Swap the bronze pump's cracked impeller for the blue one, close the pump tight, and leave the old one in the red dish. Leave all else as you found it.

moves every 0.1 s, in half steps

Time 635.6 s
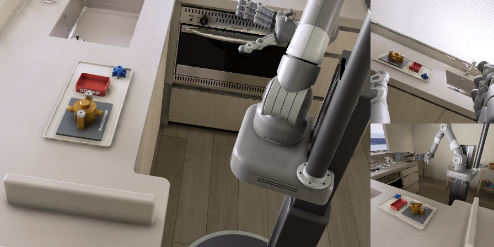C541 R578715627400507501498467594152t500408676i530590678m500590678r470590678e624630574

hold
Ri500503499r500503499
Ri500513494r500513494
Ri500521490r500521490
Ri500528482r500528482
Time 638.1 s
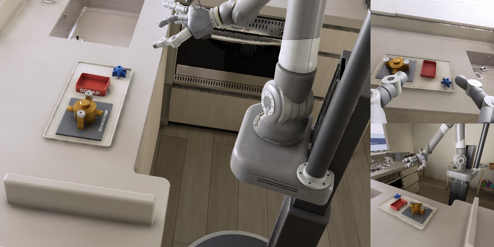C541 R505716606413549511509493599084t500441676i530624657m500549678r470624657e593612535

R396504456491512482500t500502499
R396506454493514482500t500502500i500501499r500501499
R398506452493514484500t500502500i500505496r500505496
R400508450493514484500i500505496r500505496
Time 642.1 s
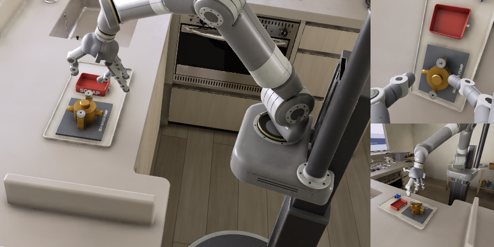C541 R452743578472595513596528501057t500458676i530621661m500538678r470625657e538632510

R495522520476564491500t500512500m500488500
R495526516476564489500t500511500m500495500
R495528514478564489500t500505500m500495500
R496528510482566489500t500501500m500498500
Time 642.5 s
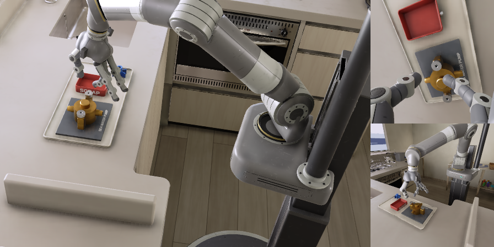C541 R451749581485599507585516449038t500468676i530621661m500529678r470625657e526644509

R496528506483566487500t500506498i500502498m500488497r500497503
R496528504487562486500t500501500i500504496m500499500r500500501
R498528506489558486500t500508498i500502498m500491497r500497503
R500520504492544488500t500500501i500503497m500504502r500501499
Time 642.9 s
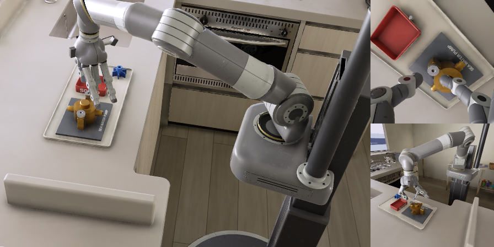C541 R451755582498600501553502416027t500472675i530619662m500523676r470623659e516657510

R500512502496526492500m500504501
R500506500498512498500i500503497e492518496
Ri500506494r500503497
R500500500500500500500t500499500m500501500
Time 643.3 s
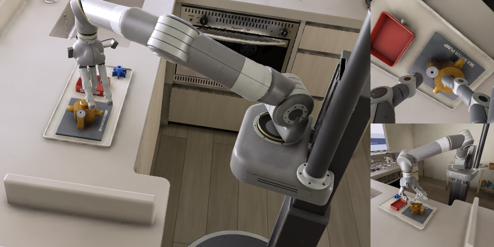C541 R451756582500600500546500411033t500471676i530618663m500528678r470622659e514661511

hold
Rr500504496
R502504500
R502508500e494512492
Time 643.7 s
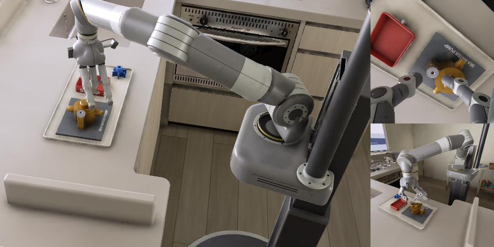C541 R451757582500600500546500411034t500470676i530619662m500528678r470622659e513661511

R500518500e490522488
R498526498e490524490
R500528500e492520494
R500524500
